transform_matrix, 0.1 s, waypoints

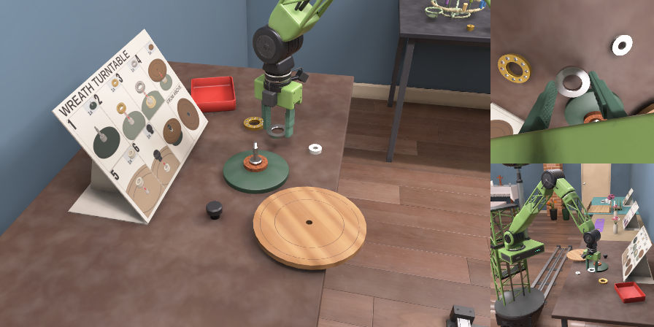R 841 105 43, -1 -1 -100, -99 -17 1, 57. Base. Camera 130 844 702, 60 -53 -60, -68 -74 -3
matrix: 0.169 -0.986 -0.007 0.841 -0.986 -0.169 -0.006 0.105 0.005 0.008 -1.000 0.043; gripper: 0.057
base: 0.000 0.000 0.000

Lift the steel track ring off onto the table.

matrix: 0.220 -0.976 -0.004 0.843 -0.976 -0.220 -0.001 0.097 0.000 0.004 -1.000 0.026; gripper: 0.047
